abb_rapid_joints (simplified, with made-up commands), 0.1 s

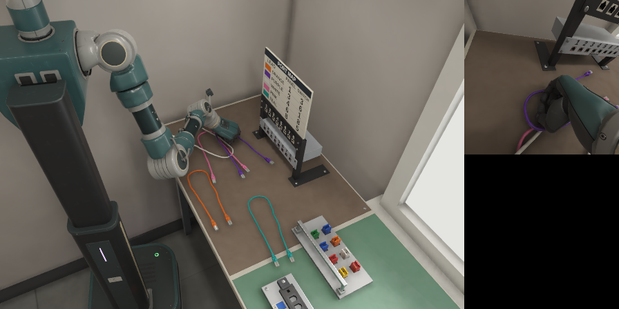R joints -24 13 25 98 -13 -65 102, 278 -488 819, 32 -2 -95, -28 -96 -8, 0, tips 18 37 107, 19 57 108, 6 43 74, -10 40 66, -21 39 60. Torso joints 880. Base. Camera -835 -306 1908, 67 -12 -73, -18 -98 0
MoveAbsJ [-24.0,13.4,24.9,98.5,-13.2,-65.3,101.6], v10, fine, tool0;
g_MoveTo 0.0;
Set_thumb [17.5,37.0,106.6];
Set_index [18.6,57.3,107.7];
Set_middle [6.2,43.2,74.5];
Set_ring [-9.6,39.7,66.2];
Set_little [-21.2,39.4,60.0];
Set_torso [880.2];
Set_base [0.0,0.0,0.0];

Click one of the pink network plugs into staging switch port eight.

MoveAbsJ [-22.6,14.3,23.2,97.2,-13.3,-62.1,100.1], v150, fine, tool0;
Set_thumb [17.4,37.0,106.6];
Set_index [18.7,56.8,108.2];
Set_middle [6.1,43.1,74.5];
Set_little [-21.0,39.4,60.1];
